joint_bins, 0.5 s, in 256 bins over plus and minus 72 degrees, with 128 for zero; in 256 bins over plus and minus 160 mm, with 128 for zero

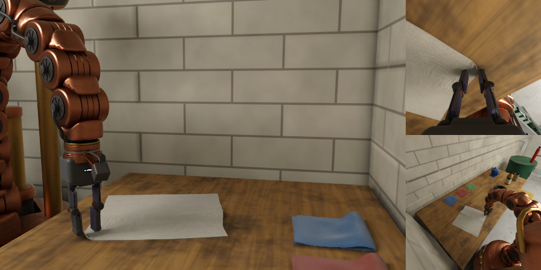R joints -20 3 -3 27 8 21 13, 419 156 25, 0 0 -100, 9 -100 0, 22. Torso joints 445. Camera 1121 -24 297, -84 52 -15, 53 85 0

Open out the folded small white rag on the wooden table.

133 127 128 126 126 132 128 92 128
